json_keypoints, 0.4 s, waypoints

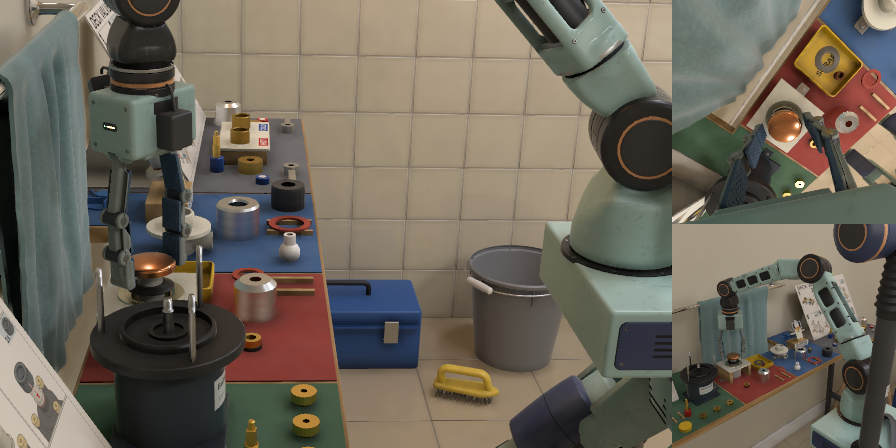R 583 100 99, 0 0 -100, -60 -80 0, 66. Base. Camera 466 1103 521, -7 -93 -36, -100 7 3
{"arm": {"points": [583.1, 100.2, 219.1, 608.8, 134.6, 99.0, 557.3, 65.1, 99.3]}, "base": [0.0, 0.0, 0.000]}

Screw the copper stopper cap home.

{"arm": {"points": [583.0, 100.3, 218.9, 600.5, 123.4, 98.9, 565.6, 76.5, 99.0]}, "base": [-0.7, 0.1, 0.000]}
